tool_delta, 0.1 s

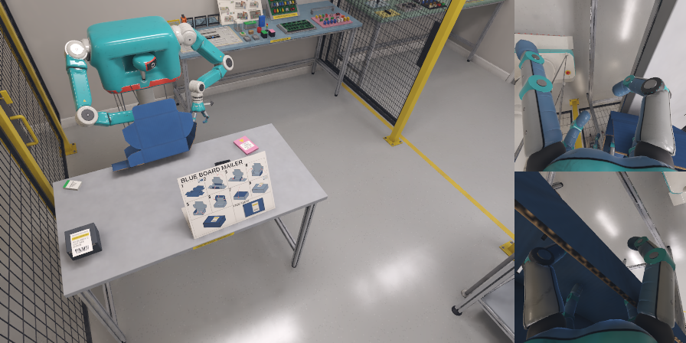R -503 1331 1355, 22 87 -45, 87 3 49, 101, tips 0 -56 123, 56 0 123, 0 59 122, -50 0 124. L -283 1285 1566, 2 94 -33, 97 -11 -24, 47, tips 0 30 111, 94 0 110, 0 -30 111, -93 0 111. Base. Camera 2185, 4 74 68, 100 -5 0

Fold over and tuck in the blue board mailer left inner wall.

R503497511501502500497t500503501i500500499m500499502r497500500 L454492477491505501500i502500498m500500501r496500496 B500500500
